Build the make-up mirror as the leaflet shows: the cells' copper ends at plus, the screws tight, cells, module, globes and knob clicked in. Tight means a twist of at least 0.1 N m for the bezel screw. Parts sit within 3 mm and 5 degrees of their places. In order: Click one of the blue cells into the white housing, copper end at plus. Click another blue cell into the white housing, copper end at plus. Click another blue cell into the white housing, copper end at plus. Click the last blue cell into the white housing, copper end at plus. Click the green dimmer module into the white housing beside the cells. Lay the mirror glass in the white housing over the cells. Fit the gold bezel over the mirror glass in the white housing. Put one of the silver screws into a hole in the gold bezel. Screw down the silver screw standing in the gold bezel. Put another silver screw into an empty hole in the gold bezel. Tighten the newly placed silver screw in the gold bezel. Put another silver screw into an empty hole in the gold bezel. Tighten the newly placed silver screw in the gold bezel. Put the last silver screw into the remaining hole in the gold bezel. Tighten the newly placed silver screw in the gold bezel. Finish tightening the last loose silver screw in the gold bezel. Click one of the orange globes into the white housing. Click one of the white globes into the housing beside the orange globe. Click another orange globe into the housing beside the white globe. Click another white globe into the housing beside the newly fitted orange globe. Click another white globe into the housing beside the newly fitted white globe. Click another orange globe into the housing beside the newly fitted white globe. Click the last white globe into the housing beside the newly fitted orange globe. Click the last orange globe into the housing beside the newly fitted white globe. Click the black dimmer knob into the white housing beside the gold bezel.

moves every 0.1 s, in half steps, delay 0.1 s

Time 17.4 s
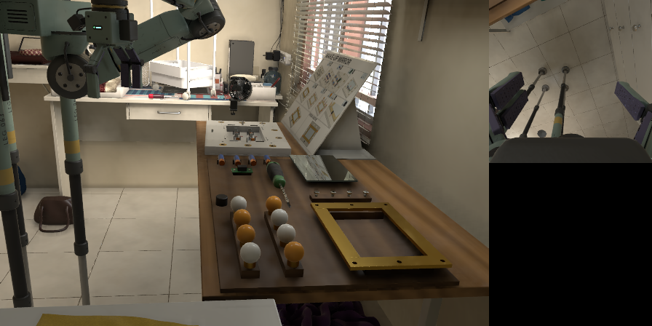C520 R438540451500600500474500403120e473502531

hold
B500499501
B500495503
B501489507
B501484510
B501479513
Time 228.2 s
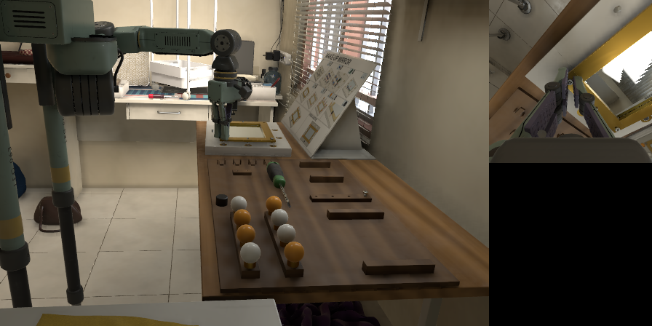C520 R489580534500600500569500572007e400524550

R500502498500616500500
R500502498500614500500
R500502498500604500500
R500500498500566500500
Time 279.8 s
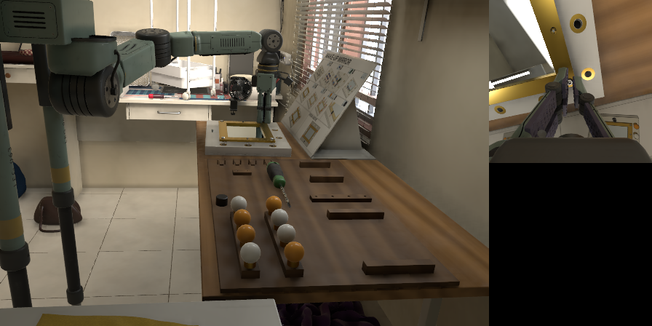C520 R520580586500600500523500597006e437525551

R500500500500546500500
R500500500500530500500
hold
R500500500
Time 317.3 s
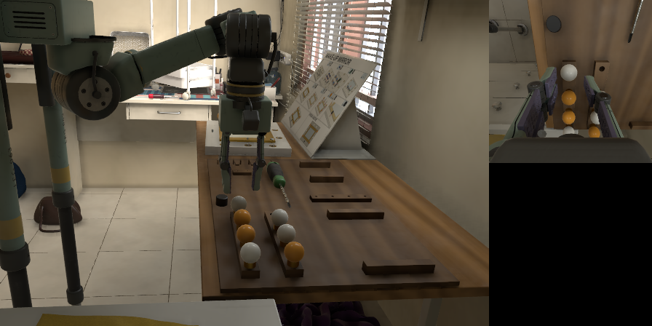C520 R502570421500600500599500513040e491511511

R496544501
R498546502
R500534502
R500516500
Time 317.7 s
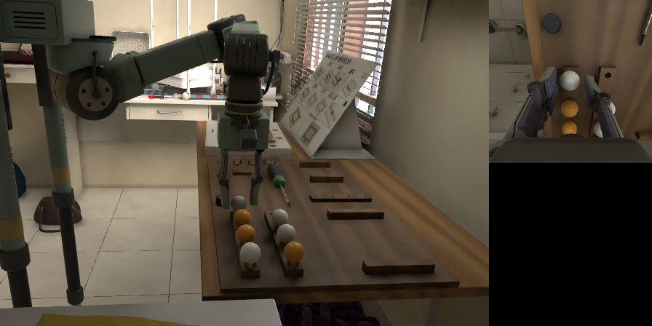C520 R501578421500600500599500513040e492514511

hold
hold
R498500500500500500460
hold
R500500500
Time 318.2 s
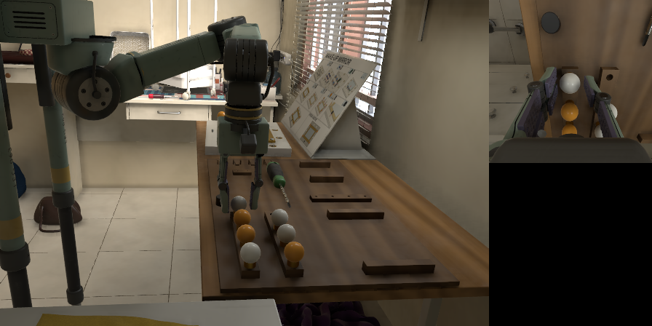C520 R501580421500600500599500513039e492515511

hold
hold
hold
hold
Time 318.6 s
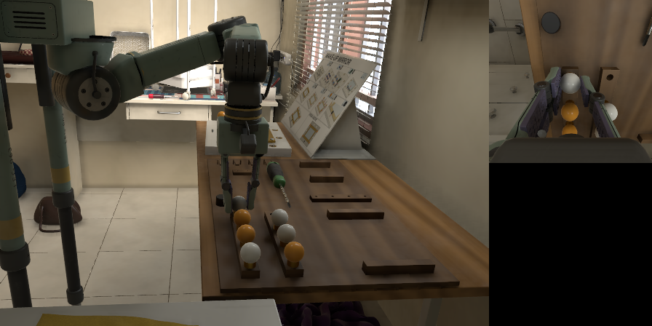C520 R501580421500600500599500513028e492515511

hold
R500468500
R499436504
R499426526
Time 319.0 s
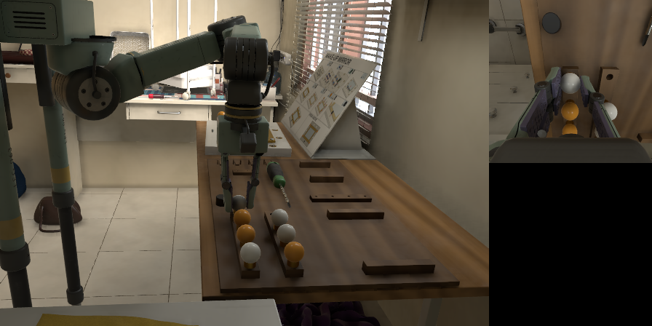C520 R501578421500600500599500513027e492514511

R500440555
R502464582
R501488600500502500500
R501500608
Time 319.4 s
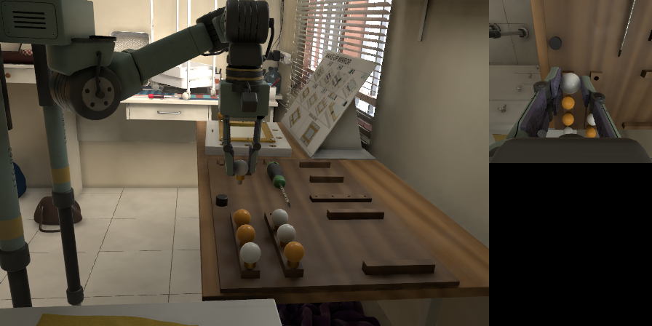C520 R501565432501600499599499513028e483511520

R501500610
R500500606
R500502606
R499502610502502500500e402504552
